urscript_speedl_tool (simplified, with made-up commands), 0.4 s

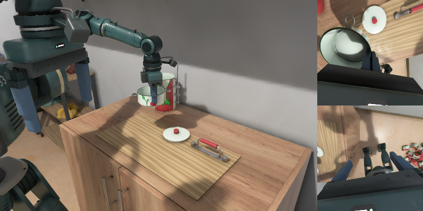R -171 170 361, 0 100 0, -41 0 -91, 110. L -30 367 829, 0 100 0, 21 0 -98, 4. Base. Camera 553, -1 43 90, 100 3 0

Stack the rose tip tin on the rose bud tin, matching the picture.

right: speedl(in_tool([0.000, 0.000, 0.000, 0.00, 0.00, 0.00]), a=5)
right: rq_move(0)
left: speedl(in_tool([0.062, -0.187, -0.132, 0.01, 0.01, 0.37]), a=5)
left: rq_move(255)
set_base([0.000, 0.000, 0.000])
